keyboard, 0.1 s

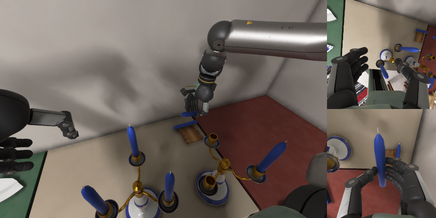R 138 410 449, -11 99 -1, -44 -4 90, 14, tips 0 -16 144, 23 16 146, 0 16 146, -23 14 146. L -214 218 155, 1 94 34, 89 -17 42, 64, tips 0 42 145, 23 -40 147, 0 -40 147, -23 -40 147. Base. Camera 619, 0 66 75, 100 0 0

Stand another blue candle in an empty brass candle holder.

R> r12 s17 k3 q1 j2 x14
